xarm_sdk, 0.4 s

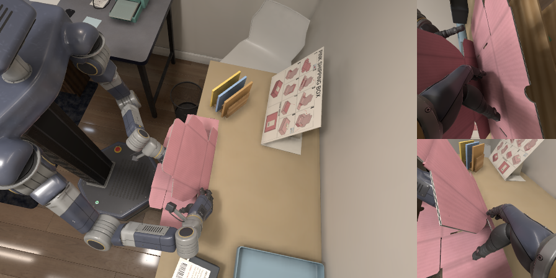R 523 -148 836, -34 24 -91, 58 81 0, 96, tips 15 -12 123, 22 104 125, 4 106 125, -13 107 122, -28 104 102. L 451 7 800, 54 47 -70, -61 79 6, 96, tips 15 12 123, 21 -106 124, 4 -106 125, -13 -107 122, -28 -104 102. Base. Camera 550 -302 1753, -2 42 -91, 98 19 7
right.set_servo_cartesian([522.9, -147.7, 836.0, -179.9, -24.6, 144.4])
right.set_gripper_position(850)
right.move_thumb(15.0, -12.1, 123.0)
right.move_index(21.7, 103.7, 124.9)
right.move_middle(4.5, 105.7, 125.5)
right.move_ring(-12.5, 106.7, 121.6)
right.move_little(-28.1, 104.4, 102.2)
left.set_servo_cartesian([450.5, 6.7, 800.2, 175.1, 45.5, -146.0])
left.set_gripper_position(850)
left.move_thumb(14.8, 12.2, 123.0)
left.move_index(21.3, -105.8, 124.0)
left.move_middle(4.1, -106.1, 125.1)
left.move_ring(-12.5, -106.9, 121.6)
left.move_little(-28.1, -104.4, 102.2)
base.move(0.0, 0.0, 0.0)

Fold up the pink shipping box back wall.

right.set_servo_cartesian([554.6, -154.1, 831.0, -180.0, -36.2, 141.0])
right.move_thumb(14.9, -12.0, 123.1)
right.move_index(20.9, 103.4, 124.5)
right.move_middle(4.4, 105.2, 125.9)
left.set_servo_cartesian([448.1, 10.2, 790.4, 171.0, 44.7, -148.8])
left.set_gripper_position(784)
left.move_thumb(15.7, 11.5, 123.4)
left.move_index(31.2, -100.7, 125.1)
left.move_middle(4.1, -105.4, 125.5)
